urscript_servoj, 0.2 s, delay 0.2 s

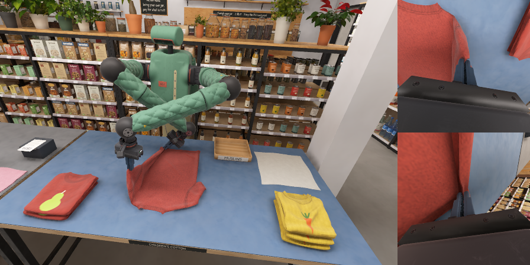R joints 105 -6 -129 110 -74 91 -75, 518 54 29, -1 -71 -71, -1 -71 71, 4. L joints 99 21 -108 85 102 -73 51, 857 -22 136, -1 -7 -100, -18 -98 7, 2. Torso joints 650. Base. Camera 1506 323 711, -87 -5 -49, -9 100 5
servoj([1.8375, -0.0982, -2.2471, 1.9156, -1.2936, 1.5866, -1.3146]) # right
rq_move(246) # right
servoj([1.7235, 0.3624, -1.8857, 1.4826, 1.7730, -1.2681, 0.8869]) # left
rq_move(250) # left
set_torso([0.650])
set_base([0.000, 0.000, 0.0000])

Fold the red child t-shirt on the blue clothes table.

servoj([1.8385, -0.0963, -2.2467, 1.9173, -1.2931, 1.5862, -1.3149]) # right
rq_move(241) # right
servoj([1.6734, 0.4868, -1.8244, 1.5174, 1.8300, -1.2081, 0.6916]) # left
rq_move(255) # left
set_base([0.000, 0.000, -0.0003])
